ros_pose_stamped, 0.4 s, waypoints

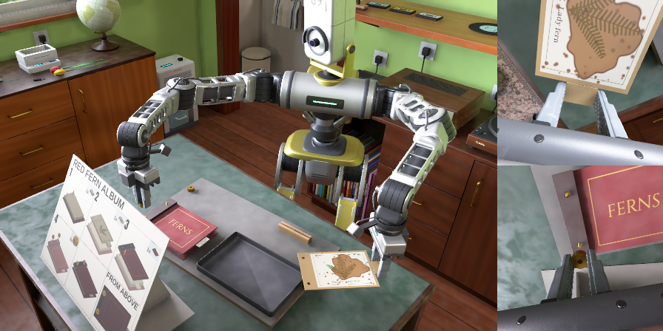R 559 -421 948, 0 0 -100, 39 92 0, 19. L 603 211 926, 0 0 -100, -95 -33 0, 39. Base. Camera 1417 113 1718, -80 -22 -56, -27 96 1
right_pose: {position: {x: 0.5592, y: -0.4208, z: 0.9482}, orientation: {x: -0.197, y: -0.980, z: -0.001, w: 0.001}}
right_gripper: {position: 0.0192}
left_pose: {position: {x: 0.6034, y: 0.2114, z: 0.9259}, orientation: {x: 0.814, y: -0.580, z: 0.000, w: 0.001}}
left_gripper: {position: 0.0388}
base: {forward: 0.0000, left: 0.0000, turn_left: 0.000}

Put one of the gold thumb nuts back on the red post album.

right_pose: {position: {x: 0.5599, y: -0.4222, z: 0.9332}, orientation: {x: -0.197, y: -0.980, z: 0.000, w: 0.001}}
right_gripper: {position: 0.0161}
left_pose: {position: {x: 0.6032, y: 0.2113, z: 0.9260}, orientation: {x: 0.814, y: -0.580, z: 0.001, w: 0.001}}
left_gripper: {position: 0.0305}
